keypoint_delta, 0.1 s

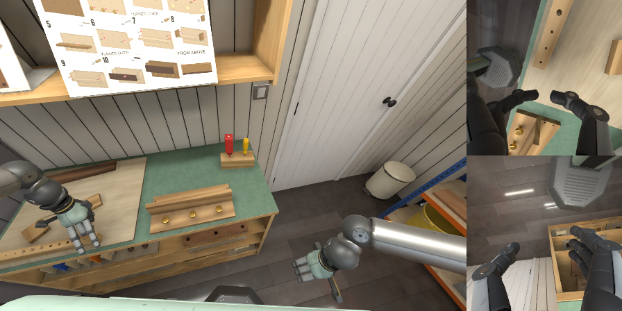R 288 743 116, 0 100 -1, -99 -1 -16, 83, tips 0 -51 145, 23 50 147, 0 49 147, -23 50 147. L -549 670 254, 3 100 -3, -49 4 87, 16, tips 0 18 129, 23 -103 129, 0 -16 131, -23 -103 129. Base. Head 2 47. Camera 1643, 0 73 68, 100 0 0

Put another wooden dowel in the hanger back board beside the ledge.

R500500500505500501496500499t500500500i500500500m500500500r500500500 L449504483498500504497500494t500501501i500500500m500501500r500500500 B500500500 E499500
